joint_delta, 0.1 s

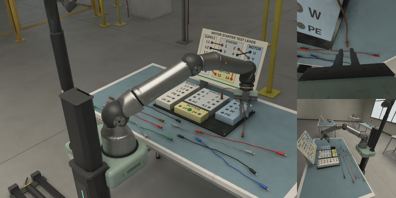R joints 25 62 13 55 -28 83 -37, 619 -262 934, -34 -18 -92, 49 -87 -1, 20. Torso joints 565. Base. Camera -710 -1002 1888, 60 63 -49, 70 -71 -7

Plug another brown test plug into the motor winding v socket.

R491511494490490507496500 B500500500
